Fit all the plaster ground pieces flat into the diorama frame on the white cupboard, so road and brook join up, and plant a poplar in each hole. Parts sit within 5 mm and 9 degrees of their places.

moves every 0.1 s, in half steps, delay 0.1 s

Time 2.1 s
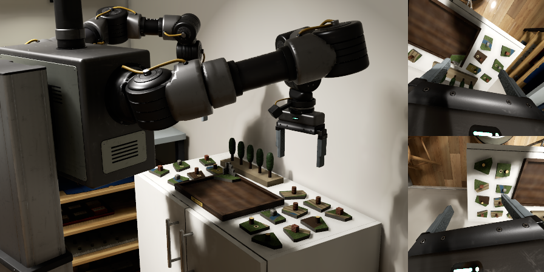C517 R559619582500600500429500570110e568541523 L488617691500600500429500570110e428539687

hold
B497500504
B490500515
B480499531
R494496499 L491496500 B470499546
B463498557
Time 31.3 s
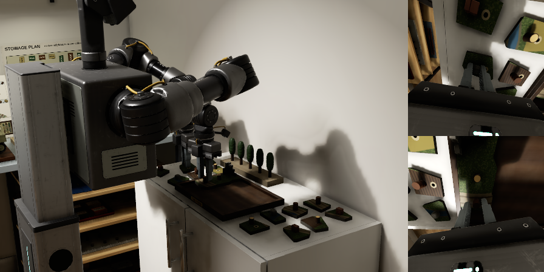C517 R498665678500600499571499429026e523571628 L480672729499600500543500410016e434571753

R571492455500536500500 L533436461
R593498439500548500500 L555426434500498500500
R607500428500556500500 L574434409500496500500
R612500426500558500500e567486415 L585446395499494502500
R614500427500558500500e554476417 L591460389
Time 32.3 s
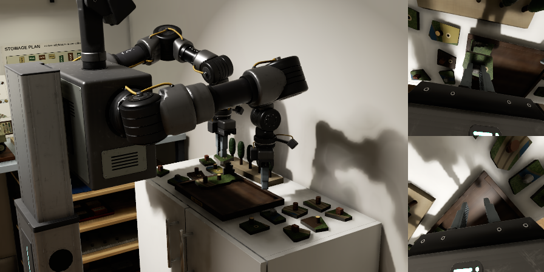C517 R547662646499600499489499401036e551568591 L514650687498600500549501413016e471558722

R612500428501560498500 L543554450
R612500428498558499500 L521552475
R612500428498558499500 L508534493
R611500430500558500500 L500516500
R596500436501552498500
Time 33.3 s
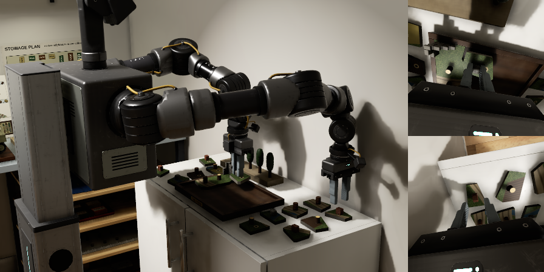C517 R594663616499600500418499443036e558573572 L525662675500600500550500413016e481568710

hold
hold
hold
hold
R500500500
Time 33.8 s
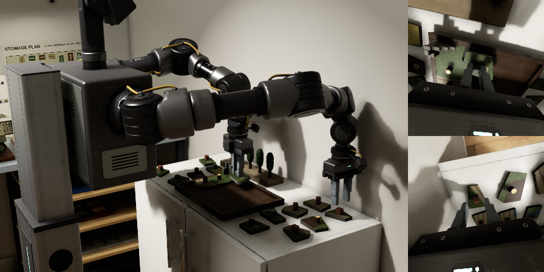C517 R595663616499600500417499445036e558574572 L525662675500600500550500413016e481568710

R498506499 L500504500
R497518501499500497500 L500514500502498501500
R497528501 L499522502
R499536502 L499522502
R500532500 L501518503
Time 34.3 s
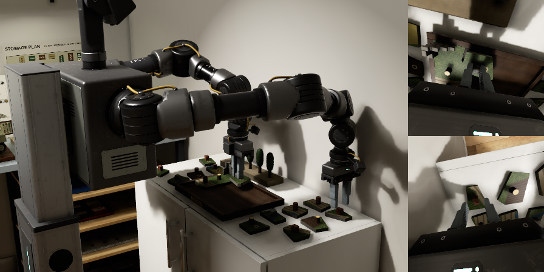C517 R595667616500600500417500445036e558576572 L525665675499600500551501414016e482570710

R498524499 L500516504
R499510502500500500464 L499512506
R499504502 L498506508
L499502506
L500502504
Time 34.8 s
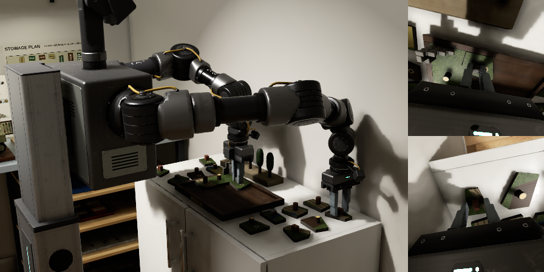C517 R595672616500600500417500445033e558579573 L525669676499600500551501414016e482573710

hold
hold
hold
R494482504 L501500503500500500514
R484462510 L501498503500500500512
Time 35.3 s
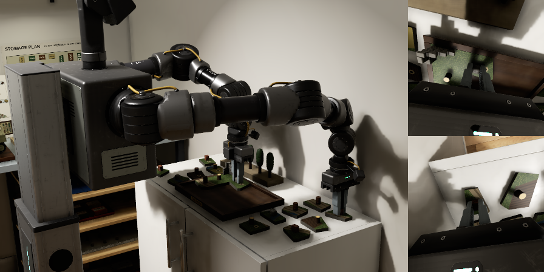C517 R595672616500600499417500445012e558579573 L525669676499600500550500414016e482573710

R461442525 L501496503
R437436542500502500500e496448500 L499490502
R411450558e492450516 L495474502
R393472568499502502500e490470529 L488460505500506500508
R386488573499502502500e487482545 L471450519500518500500
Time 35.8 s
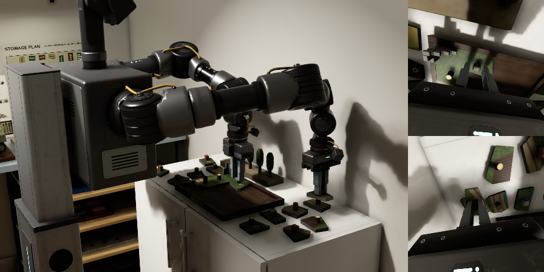C517 R579659626501600500416501445012e558569572 L524665677499600500550500413028e481571711

R386494573e481480556 L447452534500532500500e460448549
R383496574499502502500e479484565 L416468552500550500500e440454571
R383494574e474494570 L393490568500564500500e425468588
R384494576500502500500e466486577 L382504576498570499500e415482590
R386496577500502500500e458482584 L380510575497572501500
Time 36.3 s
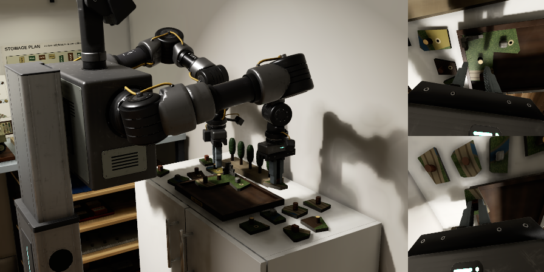C517 R549657645500600499415500447012e553565587 L505657689500600500511500401036e469561725

R385496575500502500500e454490584 L380512575499572502500
R387498571e453504582 L380512575500574500500
R399506564502502501500e451508576 L380510575500574500500
R418514553e458516562 L383510574500570500500
R446524533 L394512566502564501500
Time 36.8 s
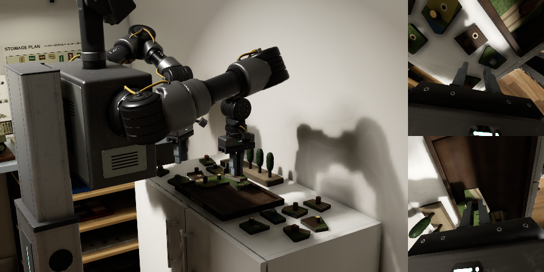C517 R521658663501600499414500449012e540564609 L474660709501600500448500415036e442559746

R473526518 L413512553502554501500e393536545
R493522505 L443508534501536503500e422536531
R500510500 L471506519499518502500
R501502498500500500500 L490506506
L497506501502502501500
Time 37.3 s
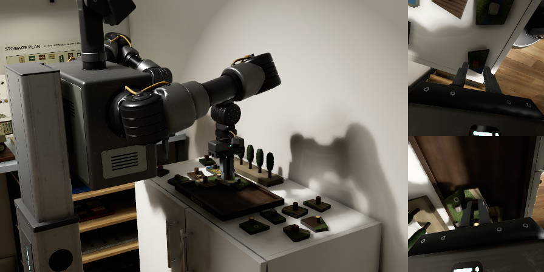C517 R515662667500600500414500449012e536569615 L457663719501600499422500437036e418566756

hold
hold
hold
R500510500 L500510500
R501520498 L500524500
R500522500 L500534500
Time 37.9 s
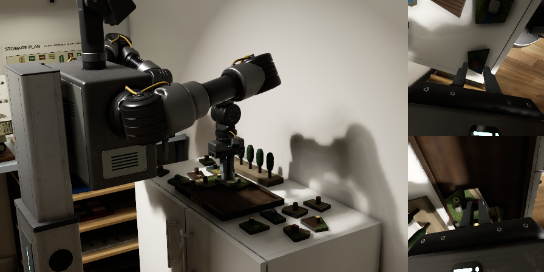C517 R515663667500600500414500449012e536569615 L457664719500600500422500438036e418567757

R502520501 L502534501
R500516504 L500526500
R499514506 L498518499500500500464
R498510508
R500504509
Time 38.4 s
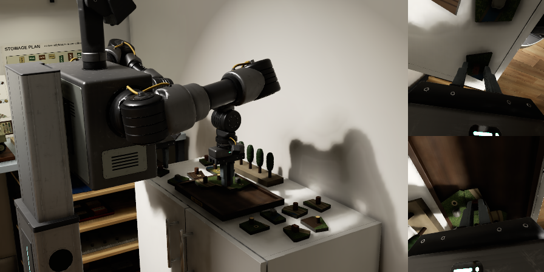C517 R516668668500600500414500449012e536573616 L457671719500600500422500438036e420572757

R501502507
L500500500
hold
hold
R500500500500500500514 L506486496500496500500
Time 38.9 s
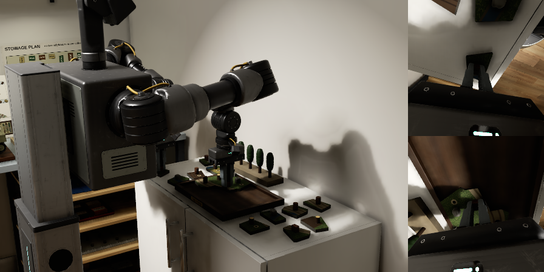C517 R516669669500600499414500449012e535574617 L457672719500600500422500438012e420573757

R500498500 L513474491500486500500
R500496500 L532464476500466500500
R500492500 L551458460500444500500e563462476
R502480496 L569456447500426500500e585458464
R505472489500500500510 L579458439500414500500e590462458
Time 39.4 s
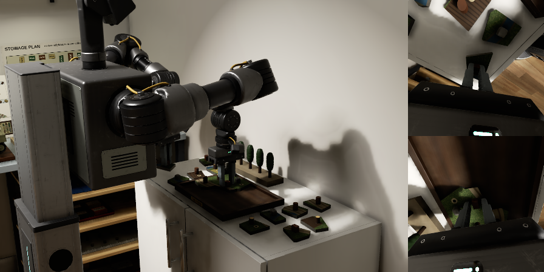C517 R515668669501600499414500449026e535573617 L465664713500600500444500417012e427567754

R515476470 L584464434500406500500e595470449
R528486447499498502500 L584468434500404500500e590476444
R544492419499496502500 L586470435500404500500e581478444
R556498396500496500500 L586472435500406500500e576484442
R562498383500496500500 L584472434500406500500e573486438
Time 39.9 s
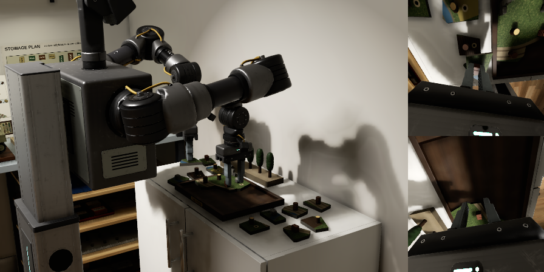C517 R523663656500600499415500447036e542569608 L487655697500600500524500403012e451559741

R565498378500494500500 L584472434500404500500
R565498378500494500500e548488376 L583480436500404500500
R564500380499494502500e537490376 L583492436500406500500e565500427
R563500382499496502500e529492374 L583506436501406498500e565502418
R563500382500496500500e519494371 L582518438503406499500e562516419
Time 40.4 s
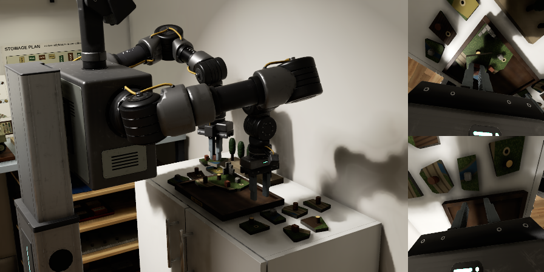C517 R540663625500600500418500443036e556566576 L509650680499600500589501455012e470558724

R565500378500494500500e511496369 L583526436501404498500e560538418
R563498382e502498374 L583528436500406500500e554542417
R556498396500496500500e494500390 L575532443500414500500e546530416
R543500414498496499500 L562532455501430498500e536530427
R528498443 L542528469501452498500e524526447
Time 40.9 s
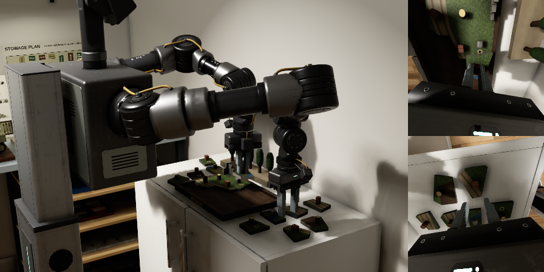C517 R556663595499600501420500440036e558565544 L530658664498600500594502534012e485565702

R516498472 L521524484501472498500e512526475
R506502492 L508516497e505514489
R501504498 L503508504
R498502499500500500500 L501504503
hold
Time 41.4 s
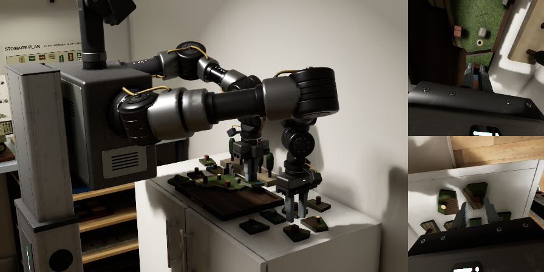C517 R559663589500600500420500439036e557566536 L534662661499600500586501550012e488570694

R500500500
hold
hold
hold
R499510502 L498508499
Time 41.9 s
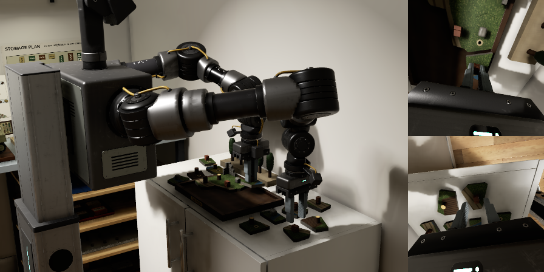C517 R559663589500600500420500439036e557566536 L534662661499600500586501550012e488570694

R496524503 L497518496498498499500
R498532504 L499522497
R499534502 L500520500
R500528500 L500518504
R499518497500500500464 L499514506
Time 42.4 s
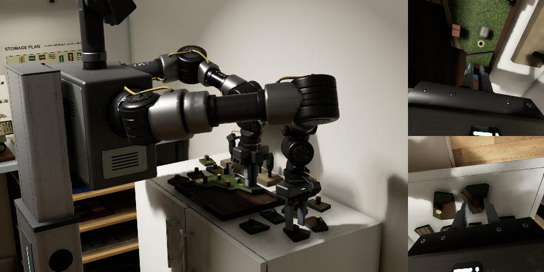C517 R559670590500600500420500439036e558570537 L534667661499600499586501551012e489573694

R500508500 L499508506
L499504506
hold
hold
L499500502
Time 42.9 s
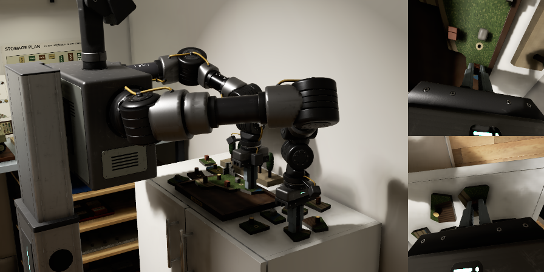C517 R559672590500600500420500439012e559571538 L534669662500600499586501551012e489574695

hold
hold
R495484506 L499500502500500500514
R487466518 L499498502
R468450547500502500500 L500496500
R446446574500504500500e502460572 L500492500
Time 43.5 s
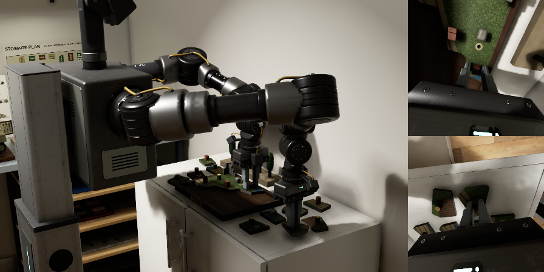C517 R557667592500600500420500440012e558570538 L534668662500600499586501551026e488574695

R428456596500506500500e500464603 L495488506
R418474611500506500500e498478622 L486482515500502500510
R413490618499506502500e491494636 L467474535
R415498618499506502500e481498638 L447466557500504500500
R413502618500506500500 L429464576500506500500
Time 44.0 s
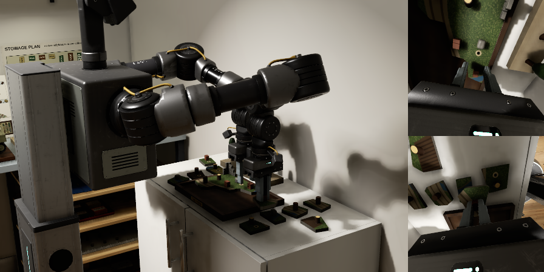C517 R537660619500600499417499444012e558563565 L530664667500600499587501550036e486571700

R412502619500506500500 L415464590500506500500
R413500618502506501500 L408474595502506501500e426468604
R414502616502506501500 L405486598502508501500e420476599
R423502602 L407500597499508502500e417490591
R434504588501504498500 L411510594499506502500
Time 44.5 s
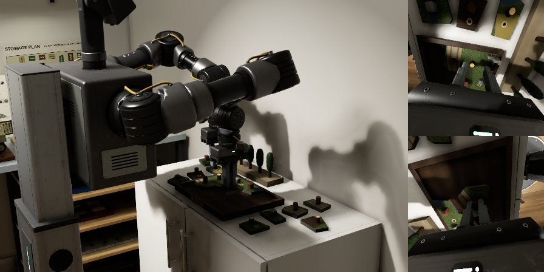C517 R514660649499600499414499449012e546565600 L507657691500600500590499544036e469563726

R457506559 L422518582499506502500
R477508533502502501500 L434522566
R493506510 L460520540502502501500
R500506500 L479516521502502501500
L492510507
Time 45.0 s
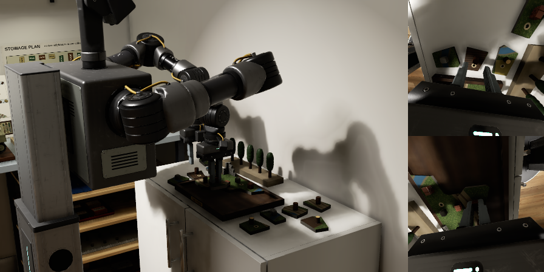C517 R506662660500600500413499450012e537568614 L491662708500600500591500541036e450566743

L496506503
hold
hold
hold
hold
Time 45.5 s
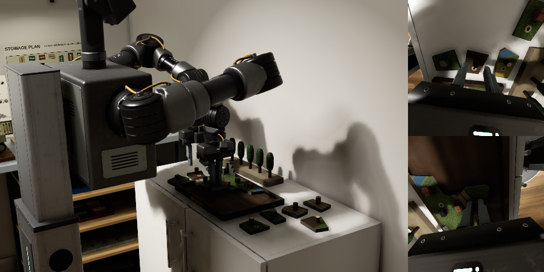C517 R506662660500600500413500450012e537568614 L490663708500600500592500540036e449567744

L500500500
R500504500 L500506500
R502514501 L501518498
R502520501 L501528498
R502522501 L500536500
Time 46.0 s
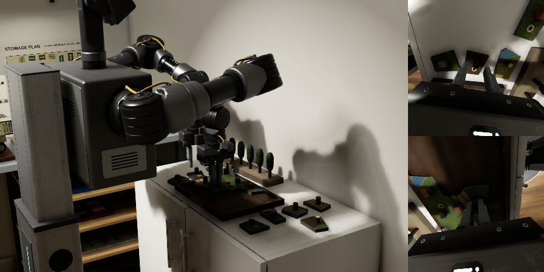C517 R506664660500600500413500450012e537569614 L490666708500600500592500540036e450568744

R500520500 L500532500
R499516502 L500524500
R500510504 L500512500500500500464e503502499
R500506504
R501502503
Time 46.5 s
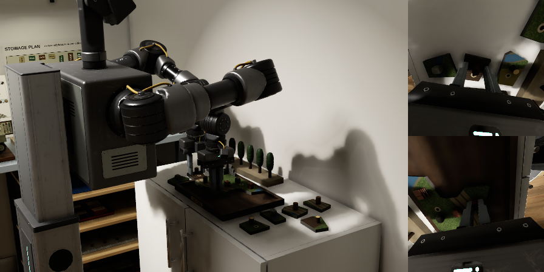C517 R507669661499600500413499450012e537573615 L490672708499600500592501540036e451573744

R502502501
R500502500
hold
hold
R500500500500500500514
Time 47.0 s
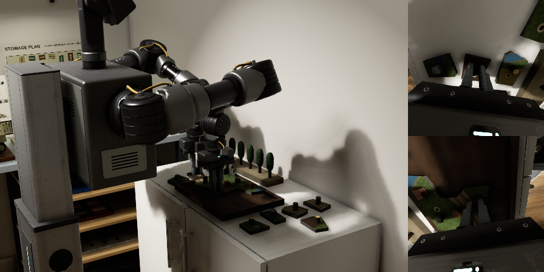C517 R507669661500600500413500450012e536573615 L490672708499600500592500540014e451572743

R500498500 L501498498
R500494500 L499482493
R500490500 L498464486
R504478497 L494446462499496502500
R508470493500500500510 L491438433497492505500
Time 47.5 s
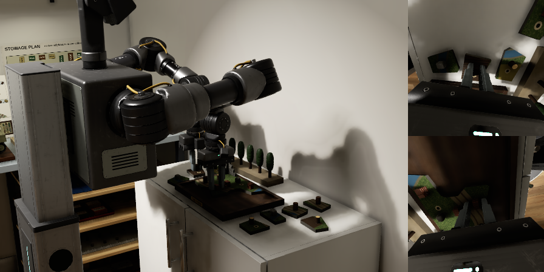C517 R507668661500600500413500450026e536572615 L490667706500600500591500541014e451570743

R531474478e519470471 L486440402496490509500
R557486461 L485454386495490511500
R590494444 L485482390495490511500e560486443
R611498430 L488510407496492509500
R623500423500502500500 L493522438496494507500
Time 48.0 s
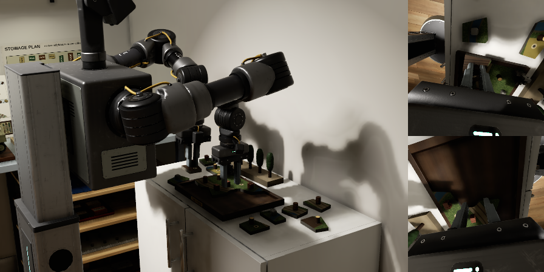C517 R521663652500600500413500450036e543567606 L487657681493600496587508548014e462562733

R623500423 L496522467498496504500
R620500423e537492407 L497516487
R618498424e528488411 L497512496
R608498431e520494427 L500508500
R595498440e515498438
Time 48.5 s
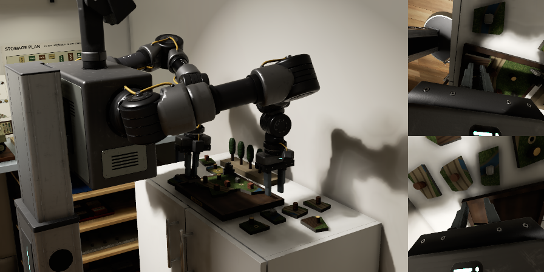C517 R553663632500600500413500451036e555565580 L486661674490599495586511550014e468566728

R562500461500500500500e508496462
R532500480
R511500492
R503502499
R500504500
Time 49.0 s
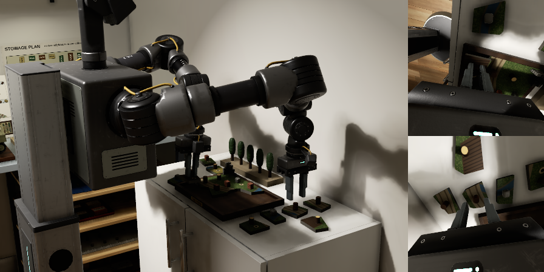C517 R565663625499600500413499451036e557565571 L486662675491599495586511550014e469567728

hold
hold
hold
R497510501 L497510501
R496524503500502500500 L498520499
R499534502 L498524499
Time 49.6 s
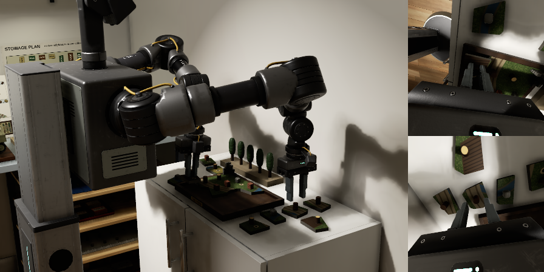C517 R565664625500600500413500451036e557566571 L486662675491599495586511550014e469567728

R502536501 L500518500
R500528500 L499510502
R498516499501500498464 L499504502
R498506499 L501502503501500498500
L501502503503500495500
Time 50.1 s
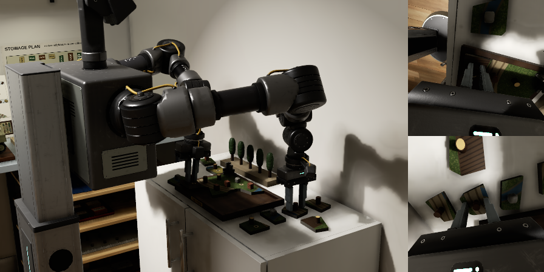C517 R564671625500600500413500451033e558571573 L486666675490599495586511550014e469571728

L499504502505500489500
L497506501507500486500
L499508502507500490500
L499510502
L499510502
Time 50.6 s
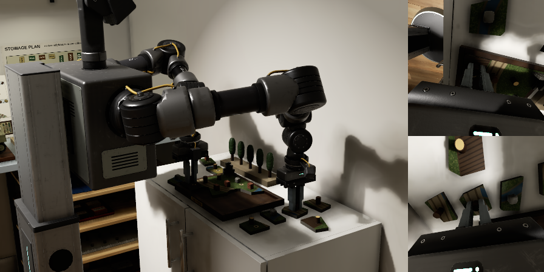C517 R564672625500600500413500451014e558571573 L486668675499600499586501551014e470571727

hold
hold
hold
R496482503 L499500502501500498515
R489462508 L499498502500500500512
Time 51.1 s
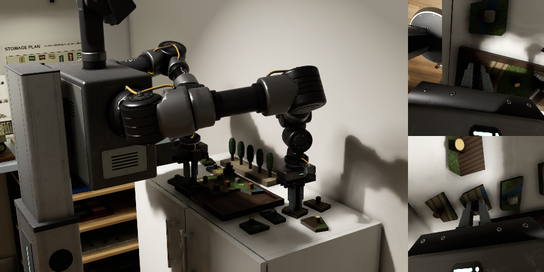C517 R564672625500600500413500451014e558571573 L486669675499600500586501551014e470572727

R468446524 L499496502500500500500
R443444539 L499494502
R419462556e481472556 L494492508500498500500
R402486567 L488490519500494500510
R393500576499498502500 L474488543500488500500
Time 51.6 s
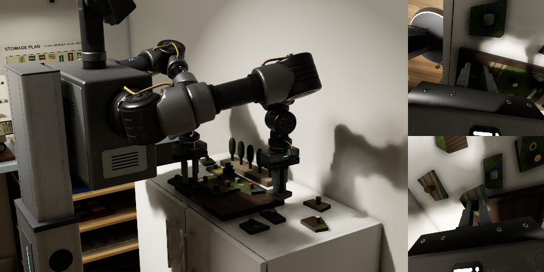C517 R551660634500600500413500451014e555564578 L485667676499600500586501552026e469571728

R391500576 L463486566500480500500
R403500566500498500500 L454484580500476500500
R422500555e466500568 L454484575500478500500e422482558
R449504535 L467486553500484500500
R474506516 L484490528502492501500
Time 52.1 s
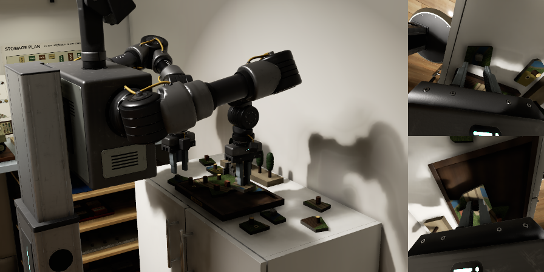C517 R526661651500600500413500450014e547565599 L475664693500600500575501566036e454568741

R491508505 L495498511502496501500
R500506500 L501502503
hold
R499500502
L498500499
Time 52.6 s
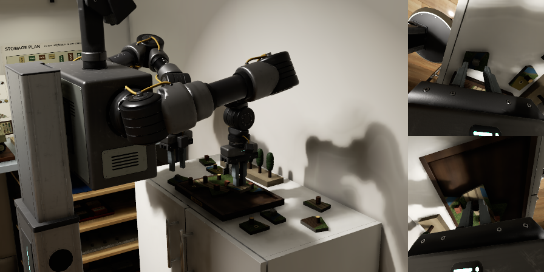C517 R525662653500600500413500450014e545566602 L474663696499600500574500568036e449567744

hold
hold
hold
R501510498 L500512500
R501518498500498500500 L499524497
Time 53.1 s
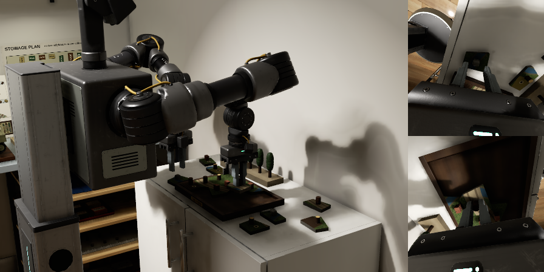C517 R525662653500600500413500450014e545566602 L474663696499600500574500568036e449567744

R503522499 L499534497500502500500
R502520501 L501536498
R499518502 L500528500
R498514504 L500516500501500498464
R499508506 L498508499
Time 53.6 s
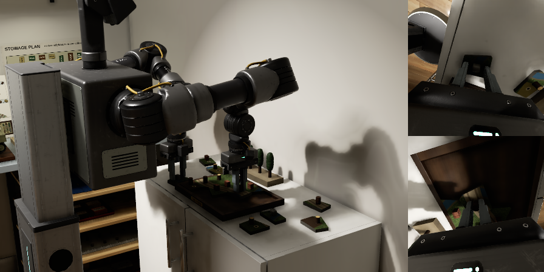C517 R525668653500600500414500450014e546570603 L474671695500600500574500567036e451574744

R499504506
hold
R500502500
hold
hold
R500500500500500500515 L504482497500504500500
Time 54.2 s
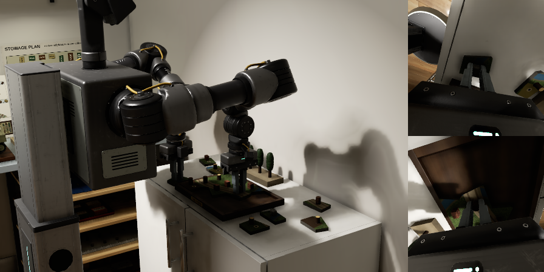C517 R525669654500600500414500450014e545571604 L473672695500600500574500567016e451575744

R500498500500500500512 L510462489500512500500
R500496500 L524442469500530500500
R501492498 L538432450500548500500e541438458
R506482492 L554438431500566500500e560442438
R518476482500502500510 L564456420500580500500e569460429
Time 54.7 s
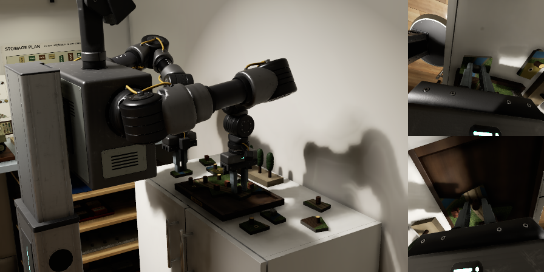C517 R525668654500600500414500450026e545571604 L478661690501600500586499551016e456565739

R542476460 L570476412500588500500e575480421
R566484434 L569492411500588500500e572490413
R586490413500502500500 L569500411500588500500
R598496401500504500500 L569502411501588498500
R602498399499504502500e533488389 L569504411501586498500
